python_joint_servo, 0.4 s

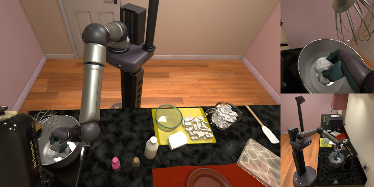R joints -26 67 6 59 123 -74 -21, 682 152 146, 42 -13 -90, -10 -99 10, 24, tips 14 29 123, 21 67 125, 4 68 125, -13 76 121, -28 65 109. Torso joints 880. Camera 734 571 827, -58 -33 -74, -55 83 6
arm.servo_j([-0.449, 1.172, 0.104, 1.030, 2.147, -1.296, -0.366])
arm.gripper.move(0.024)
arm.move_thumb(0.014, 0.029, 0.123)
arm.move_index(0.021, 0.067, 0.125)
arm.move_middle(0.004, 0.068, 0.125)
arm.move_ring(-0.013, 0.076, 0.121)
arm.move_little(-0.028, 0.065, 0.109)
torso.move(0.880)

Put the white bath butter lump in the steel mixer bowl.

arm.servo_j([-0.327, 1.169, 0.187, 1.095, 2.123, -1.134, -0.671])
arm.gripper.move(0.009)
arm.move_thumb(0.016, 0.036, 0.121)
arm.move_index(0.021, 0.063, 0.124)
arm.move_middle(0.004, 0.066, 0.124)
